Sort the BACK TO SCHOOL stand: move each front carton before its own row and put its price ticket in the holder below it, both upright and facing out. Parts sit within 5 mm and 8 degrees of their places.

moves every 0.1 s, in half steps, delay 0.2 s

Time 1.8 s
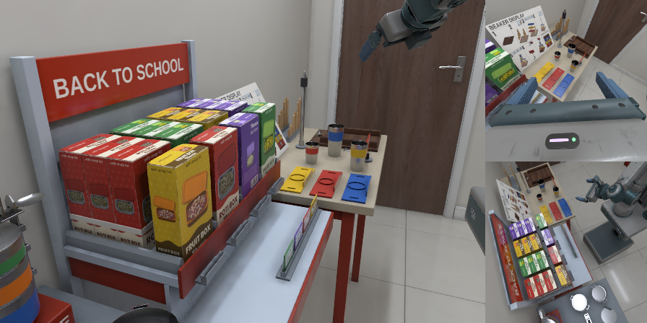C521 R575516459499555583595475517102e659456410

R406540442448520508500
R406538440448520510494
R406536440450520510500
R406532438452520510494
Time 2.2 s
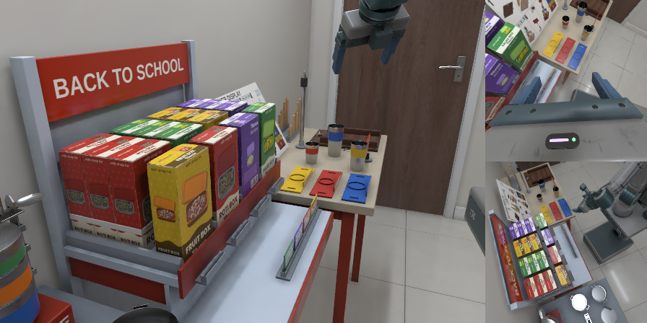C521 R557524448506581558599486510089e638456411

R402532438454520510500
R402530438453520512494
R402530440453520512500
R402528442455520512494
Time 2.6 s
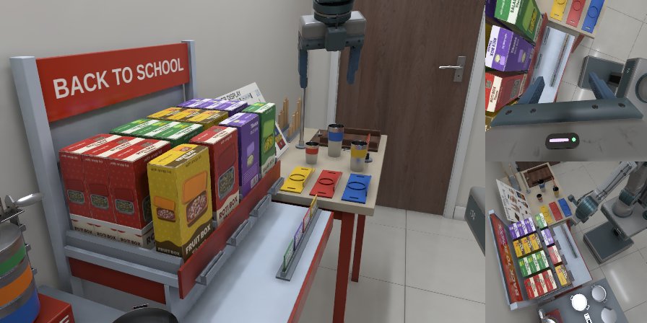C521 R536530435505596527600495498077e619460412

R400526444456520510500
R398524444456520510496
R398524448455520512500
R398524450457518512500
